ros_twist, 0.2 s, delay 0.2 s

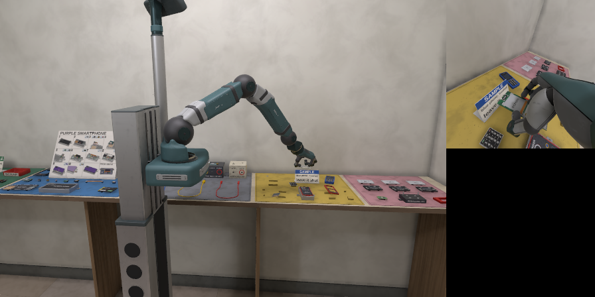R 602 461 964, -5 42 -90, 99 15 2, 22, tips 17 21 107, 17 72 108, 6 44 67. Base. Camera 359 -1070 1405, -12 97 -22, 99 12 -1

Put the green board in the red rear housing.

twist: {linear: {x: 0.037, y: -0.161, z: -0.081}, angular: {x: -0.17, y: 0.01, z: -0.04}}
gripper: {position: 0.018}
thumb: {thumb_x: 0.000, thumb_y: 0.000, thumb_z: 0.000}
index: {index_x: 0.000, index_y: 0.000, index_z: 0.000}
middle: {middle_x: 0.000, middle_y: 0.000, middle_z: 0.000}
cmd_vel: {linear: {x: 0.000, y: 0.000}, angular: {z: 0.00}}
